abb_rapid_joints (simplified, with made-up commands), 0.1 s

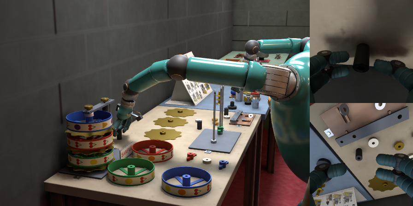R joints 96 83 -63 121 86 -83 -28, 492 -250 143, 26 0 -96, 0 100 0, 40, tips 0 -29 129, 12 28 131, -12 28 131. L joints 113 58 -119 55 -64 44 124, 717 373 26, 36 4 -93, -30 95 -8, 33, tips 0 26 130, 12 -24 131, -12 -24 131. Torso joints 415. Base. Camera -578 1533 597, 66 -71 -24, -74 -68 -1
T_ROB_R: MoveAbsJ [96.2,82.8,-62.8,120.6,85.8,-83.0,-28.2], v10, fine, tool0;
T_ROB_R: g_MoveTo 40.2;
T_ROB_R: Set_thumb [0.0,-29.3,128.9];
T_ROB_R: Set_index [11.5,28.0,130.7];
T_ROB_R: Set_middle [-11.5,28.0,130.7];
T_ROB_L: MoveAbsJ [112.9,57.7,-118.7,55.0,-63.8,44.3,123.6], v10, fine, tool0;
T_ROB_L: g_MoveTo 33.4;
T_ROB_L: Set_thumb [0.0,26.1,129.8];
T_ROB_L: Set_index [11.5,-24.5,130.7];
T_ROB_L: Set_middle [-11.5,-24.4,131.0];
Set_torso [415.1];
Set_base [0.0,0.0,0.0];

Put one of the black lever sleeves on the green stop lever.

T_ROB_R: g_MoveTo 40.1;
T_ROB_R: Set_thumb [0.0,-28.7,129.2];
T_ROB_R: Set_index [11.5,28.4,130.3];
T_ROB_R: Set_middle [-11.5,28.4,130.3];
T_ROB_L: MoveAbsJ [112.6,57.5,-118.6,54.8,-63.8,44.1,123.6], v30, fine, tool0;
T_ROB_L: g_MoveTo 33.8;
T_ROB_L: Set_thumb [0.0,26.8,129.8];
T_ROB_L: Set_index [11.5,-25.4,130.5];
T_ROB_L: Set_middle [-11.5,-24.5,130.9];
